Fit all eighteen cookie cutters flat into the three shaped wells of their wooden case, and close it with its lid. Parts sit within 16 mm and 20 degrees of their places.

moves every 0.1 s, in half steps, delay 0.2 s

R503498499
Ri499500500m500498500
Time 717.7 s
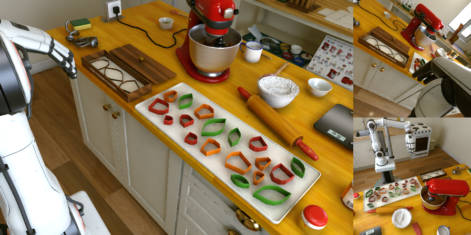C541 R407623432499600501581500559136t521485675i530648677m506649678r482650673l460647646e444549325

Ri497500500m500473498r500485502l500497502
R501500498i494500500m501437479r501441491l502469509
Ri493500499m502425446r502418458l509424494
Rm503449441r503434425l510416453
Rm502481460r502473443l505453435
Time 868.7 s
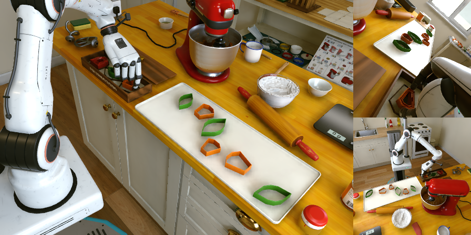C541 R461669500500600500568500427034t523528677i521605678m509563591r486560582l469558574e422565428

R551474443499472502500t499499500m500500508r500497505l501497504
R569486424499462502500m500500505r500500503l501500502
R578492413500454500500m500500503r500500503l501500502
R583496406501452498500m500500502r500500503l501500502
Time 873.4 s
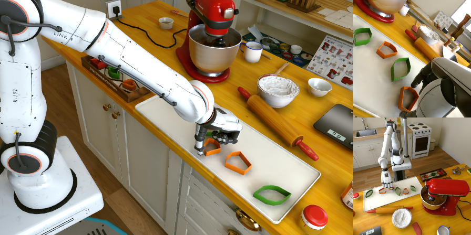C541 R537673420501600500576499565043t521522677i521611678m509562605r486557594l469556585e432551381

hold
Rt500506500i501494500
R500500500
Rt500505500i500494500
Rt500501500i500498500
Rt500504499i500494499m500500498r500500498l501500498
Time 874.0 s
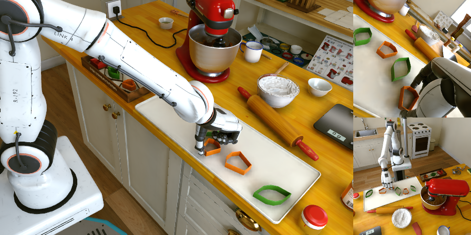C541 R537674420501600500576499565037t521526677i522607678m509562605r486557594l469556585e432551381

Rt500506499i500493499m500499495r500500496l501501496
R498496499t501507499i501492499r500500496
R498492499m500500495r500500496l501501496
R498480499t500507499m500500495r500500496l501501497
R498464499m500500496r500501496l500501497
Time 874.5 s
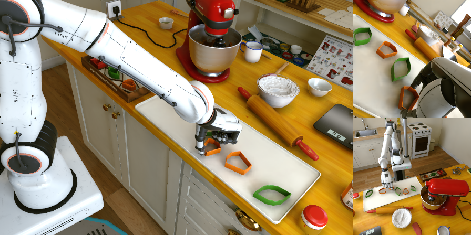C541 R537674420501600500576499565035t521526676i521605678m509561601r486557590l470556581e432551381

R493452506502496501500m500500496r500501496l500501497
R484448517500490500500
R466452536499480502500m500501497r500501497l500501497
R447464558499466502500
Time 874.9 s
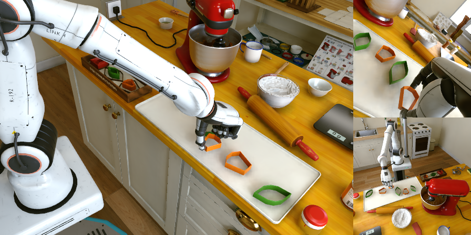C541 R537667421501600500576499565035t521526676i522605678m509561595r486558585l470558577e428550381

R432478574500456500500m500502498r499502498
R422490583501452503500
R418498588503450503500
R416500592503448503500
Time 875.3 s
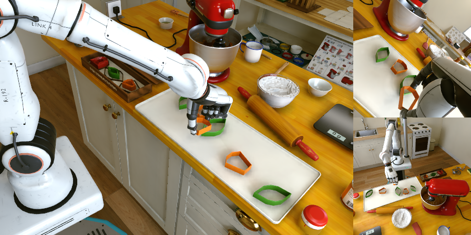C541 R526659432502600499558499581036t521526676i522605678m509563592r486559582l469559574e421550380

R417500590503448503500
R419500590503448503500
R416500592503448503500
R417500590503450503500
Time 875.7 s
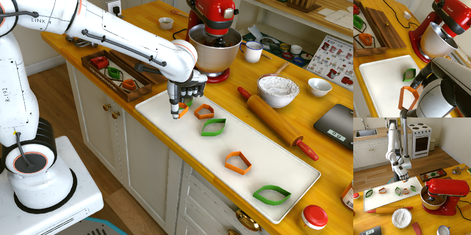C541 R508659451502600499524500597036t521526676i522605678m509563591r486560582l469559574e420550381

R417500590503448503500
R418500588503448503500
R417502590503450503500
R417504590503450503500
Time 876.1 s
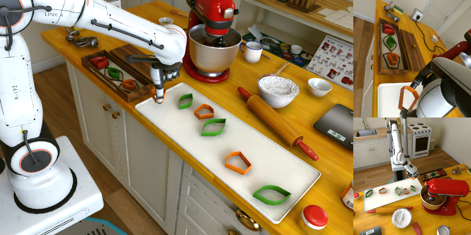C541 R490659471502600499485501599036t521526676i522605678m509563591r486560582l469559574e424550385

R420510587502450505500
R426516578503454503500
R440518564503462503500
R457518543503474503500
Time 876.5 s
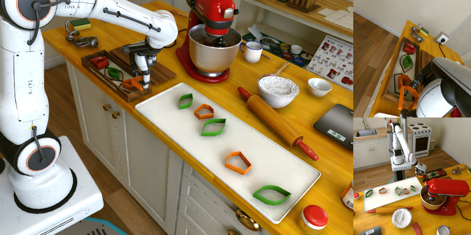C541 R472660490501600499449502586036t521526676i522605678m509563591r486560582l469559574e431552395

R476514523503486503500
R490508509
R497502501t501507500i500493499
hold
